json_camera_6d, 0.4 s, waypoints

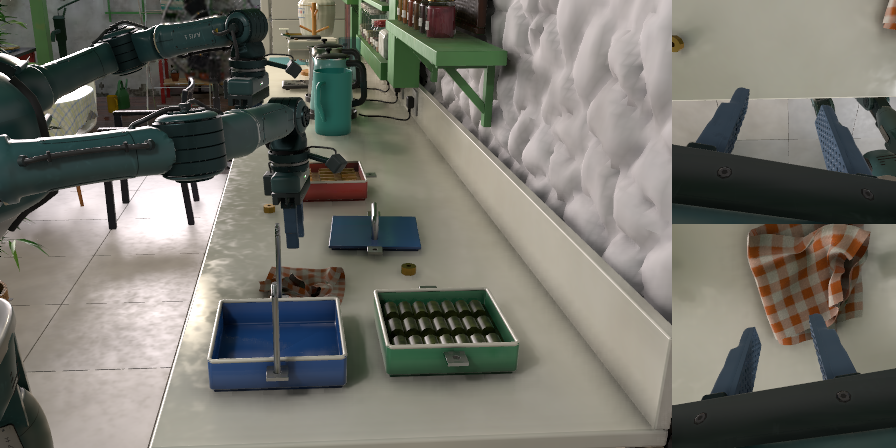R -70 20 1267, 5 94 33, -11 33 -94, 45. L -162 -162 1397, 0 94 34, -19 34 -92, 60. Base. Camera 534, 0 -94 -34
{"right": {"position": [-0.070, 0.020, 1.267], "rotation": [0.992, -0.012, -0.124, -0.113, 0.331, -0.937], "gripper": 0.045}, "left": {"position": [-0.162, -0.162, 1.397], "rotation": [0.981, 0.067, -0.182, -0.194, 0.337, -0.921], "gripper": 0.060}, "base": [0.000, 0.000, 0.000]}

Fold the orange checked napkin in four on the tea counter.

{"right": {"position": [-0.056, 0.078, 1.297], "rotation": [0.997, -0.012, -0.078, -0.072, 0.260, -0.963], "gripper": 0.038}, "left": {"position": [-0.162, -0.162, 1.398], "rotation": [0.981, 0.067, -0.182, -0.194, 0.336, -0.922], "gripper": 0.060}, "base": [0.000, 0.000, 0.000]}
